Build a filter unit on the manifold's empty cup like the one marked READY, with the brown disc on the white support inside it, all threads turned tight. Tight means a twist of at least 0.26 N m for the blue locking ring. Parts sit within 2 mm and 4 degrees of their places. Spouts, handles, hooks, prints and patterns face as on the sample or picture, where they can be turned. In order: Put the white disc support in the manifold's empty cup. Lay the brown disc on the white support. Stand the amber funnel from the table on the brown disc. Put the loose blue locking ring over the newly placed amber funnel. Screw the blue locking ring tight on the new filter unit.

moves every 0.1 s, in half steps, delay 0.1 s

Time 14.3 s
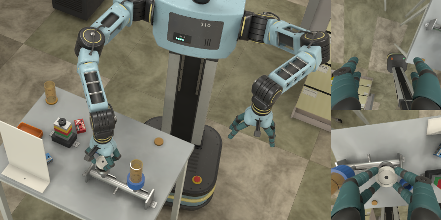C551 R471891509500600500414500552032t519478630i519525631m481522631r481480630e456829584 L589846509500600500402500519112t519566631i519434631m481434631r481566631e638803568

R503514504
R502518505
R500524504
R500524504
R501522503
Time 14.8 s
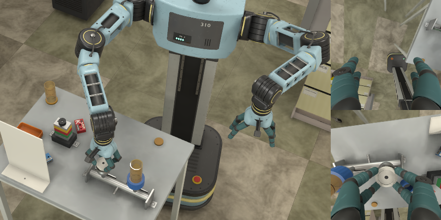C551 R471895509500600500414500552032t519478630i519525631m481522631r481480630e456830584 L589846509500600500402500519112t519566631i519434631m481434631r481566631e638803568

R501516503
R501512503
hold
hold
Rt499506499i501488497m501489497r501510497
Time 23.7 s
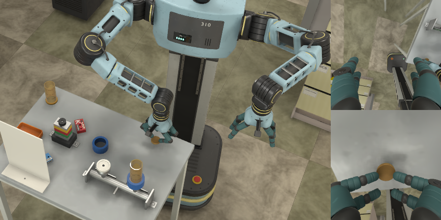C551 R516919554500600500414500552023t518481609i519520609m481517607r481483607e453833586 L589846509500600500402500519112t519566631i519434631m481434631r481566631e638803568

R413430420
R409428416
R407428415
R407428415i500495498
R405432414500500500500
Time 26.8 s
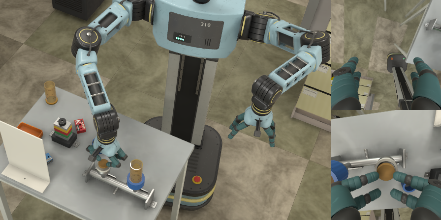C551 R474898513500600500414500551023t519481609i519520609m481516607r481483608e452830586 L589846509500600500402500519112t519566631i519434631m481434631r481566631e638803568

hold
R500504504t500502498i500497498
R501502503t500501499i500499499
Rt500499500i500501500m500501500r500499500
Rt500496500i500503500m500503500r500497500
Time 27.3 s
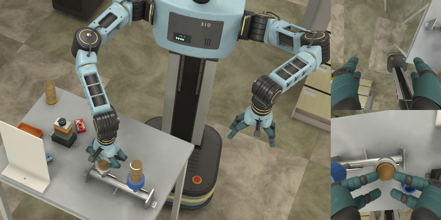C551 R474899513500600500414500551023t519481609i519520609m481516607r481483608e452831586 L589846509500600500402500519112t519566631i519434631m481434631r481566631e638803568

Rt500494501i500505501m500506500r500494500
Rt500492503i500507503m500510504r500491504
Rt500494503m500509505r500492504
Rr500494504
hold
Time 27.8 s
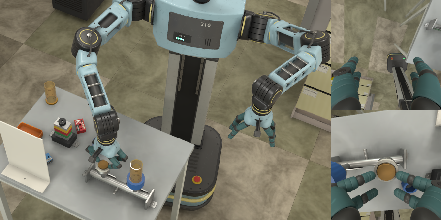C551 R474899513500600500414500551038t519472612i519527611m481526611r481474611e452831586 L589846509500600500402500519112t519566631i519434631m481434631r481566631e638803568

Rm500502501
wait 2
R500494504
R500488504
R494478511
R487472520
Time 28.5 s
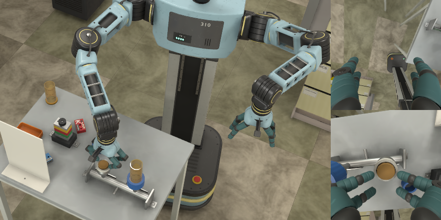C551 R473898513500600500414500551039t519472612i519528612m481528612r481472612e452830587 L589846509500600500402500519112t519566631i519434631m481434631r481566631e638803568

R474470541e464476529
R460472558
R445478582
R435486597
R427494608
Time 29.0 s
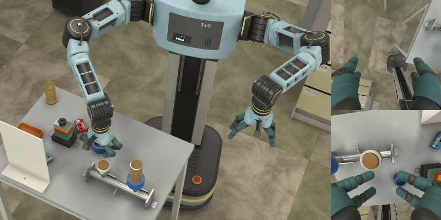C551 R465893525500600499414500551039t519472612i519528612m481528612r481472612e440826597 L589846509500600500402500519112t519566631i519434631m481434631r481566631e638803568

R424498614
R423498615
R422498617
R422498617
R422500617
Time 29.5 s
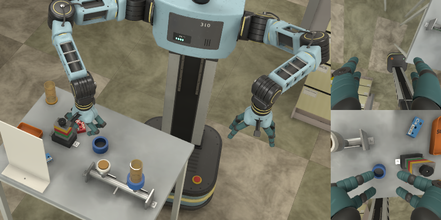C551 R450893547500600499414501551039t519472612i519528612m481528612r481472612e426827620 L589846509500600500402500519112t519566631i519434631m481434631r481566631e638803568

R422500617
R423500615
R423500615
R423500615
R423500615
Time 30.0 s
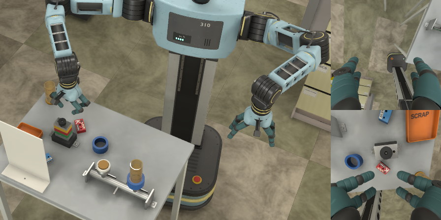C551 R434893570500600499414501551039t519472612i519528612m481528612r481472612e422834646 L589846509500600500402500519112t519566631i519434631m481434631r481566631e637803568

R422502617
R423504615e527540612
R424508614e533540601
R432514602
R442522589
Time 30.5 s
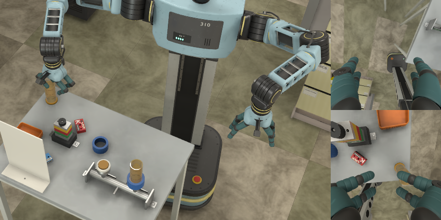C551 R419894592501600499414501551039t519472612i519528612m481528612r481472612e427841668 L589846509500600500402500519112t519566631i519434631m481434631r481566631e637803568

R455524569
R468526548
R482522529
R494518515
R499512506
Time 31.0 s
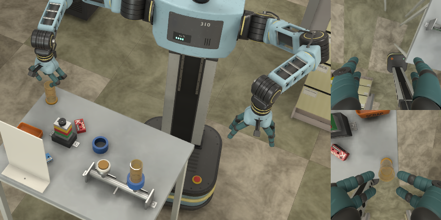C551 R412899601501600500414501551039t519472612i519528612m481528612r481472612e431843676 L589846509500600500402500519112t519566631i519434631m481434631r481566631e637803568

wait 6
R504498502
hold
hold
hold
R502502501
R502508501
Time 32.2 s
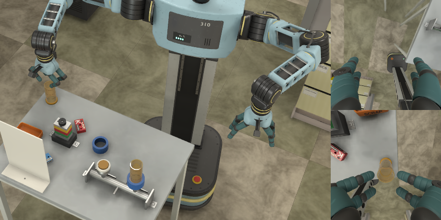C551 R412900601500600500414500551039t519472612i519528612m481528612r481472612e431843676 L589846509500600500402500519112t519566631i519434631m481434631r481566631e637803568

R504518500
R504528500
R504536500e499506497
R504542502
R504538502
